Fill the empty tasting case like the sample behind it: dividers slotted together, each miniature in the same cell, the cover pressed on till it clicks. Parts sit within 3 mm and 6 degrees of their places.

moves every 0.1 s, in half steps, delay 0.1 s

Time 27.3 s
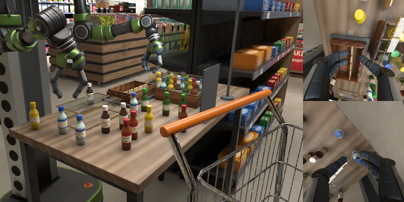C519 R433570469485599495406484470032t500475646i512524647m488524647e364532523 L504576604483599499583514446026t500522645i512479646m488479647e412532625

L589490586507500493500
L591496586507500493500
L591502586507500493500
L591508586507500495500
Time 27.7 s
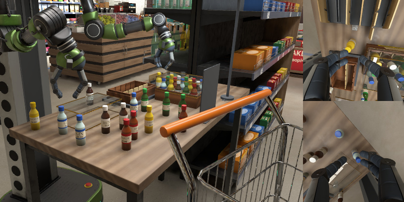C519 R433570469485599495406484470032t500475646i512524647m488524647e364532524 L520574619486599503584513447026t500522645i512479646m488479647e426529626

L591514586507500493500
L591520584509500493500
L588526582509500493500
L584536579507500493500
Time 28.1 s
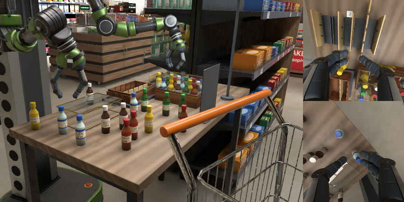C519 R433570469485599495406484470032t500475646i512524647m488524647e364532524 L537577635489599507584513447026t500522645i512479646m488479647e441525630

L577546574505502493500
L561552560505502495500
L538550539
L517538518
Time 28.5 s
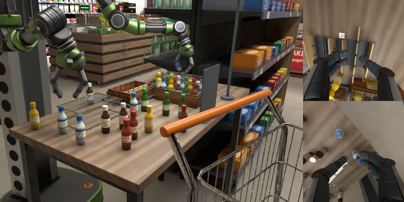C519 R433570469485599495406484470032t500475646i512524647m488524647e363532524 L551586647492599511584513447026t500522645i512479646m488479647e455517635

hold
hold
L498498498
hold
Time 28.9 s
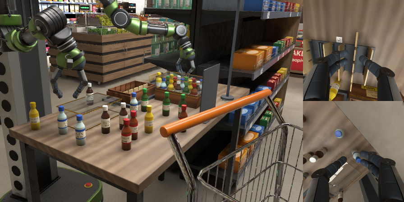C519 R433570469485599495406484470032t500475646i512524647m488524647e363532524 L552589649492599511584513447026t500522645i512479646m488479647e458514636

hold
L498516498502500498500t500496500i500504500m500505500
L496534499
L496540499t500496500i500504500m500505500
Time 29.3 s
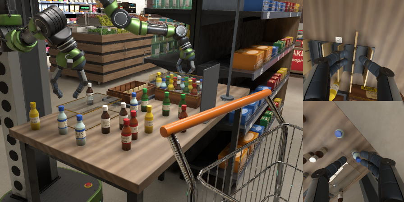C519 R433570469485599495406484470032t500475646i512524647m488524647e363532524 L552591648493599512584512447022t500520645i512481646m488481647e458514636

L498534498t500496500i500504500m500505500
L498522498t500496500i500504500m500505500
L496516499t500496500i500504500m500505500
Lt500496500i500505500m500505500
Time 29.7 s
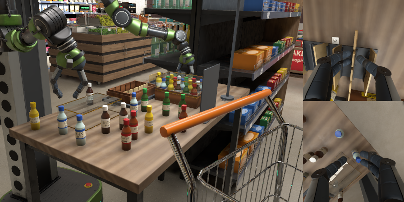C519 R433570469485599495406484470032t500475646i512524647m488524647e363532524 L552597648493599512584512447012t500516645i512486646m488487647e460513636

Lt500496500i500505500m500505500
L498498500t500496500i500505500m500505500
L498494500t500496500i500505500m500505500
L498478500t500498500i500505500m500501500
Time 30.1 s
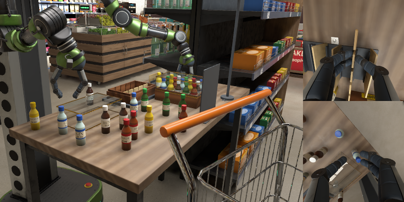C519 R433570469485599495406484470032t500475646i512524647m488524647e363532524 L552598648493599512584512447003t500511645i512491647m488492647e460513637

L498456500t500496498i500503499m500504498
L498422498t500487493i500509495m500511494
L496394499t500478488i500515492m500518491
L493374497t500477487i500517491m500519490
